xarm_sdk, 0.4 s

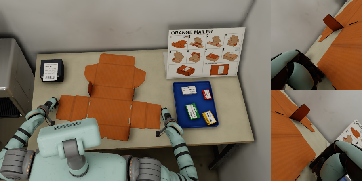R 456 -332 10, 34 8 -94, 91 21 35, 0, tips 17 37 68, 15 40 105, 5 37 63. L 474 257 9, 34 -10 -94, -90 27 -35, 0, tips 17 -37 67, 14 -41 105, 5 -37 63. Base. Camera -238 -185 1572, 47 1 -88, 6 -100 3
right.set_servo_cartesian([455.6, -332.1, 9.5, 159.5, 0.1, 102.9])
right.set_gripper_position(0)
right.move_thumb(17.4, 37.3, 67.7)
right.move_index(14.7, 40.2, 104.6)
right.move_middle(5.3, 36.7, 62.7)
left.set_servo_cartesian([474.2, 257.2, 9.5, -159.5, 0.2, -106.9])
left.set_gripper_position(0)
left.move_thumb(17.4, -37.2, 67.3)
left.move_index(14.3, -41.2, 104.6)
left.move_middle(5.0, -36.5, 62.6)
base.move(0.0, 0.0, 0.0)

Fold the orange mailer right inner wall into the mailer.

right.set_servo_cartesian([457.5, -323.0, 16.8, 159.9, -4.3, 102.8])
right.move_thumb(18.1, 37.1, 68.6)
right.move_index(14.8, 39.5, 105.0)
right.move_middle(5.3, 36.6, 62.6)
left.set_servo_cartesian([475.6, 247.0, 16.6, -159.8, -4.6, -106.8])
left.move_thumb(18.0, -36.6, 68.0)
left.move_index(13.6, -43.0, 105.2)
left.move_middle(5.2, -37.0, 62.2)
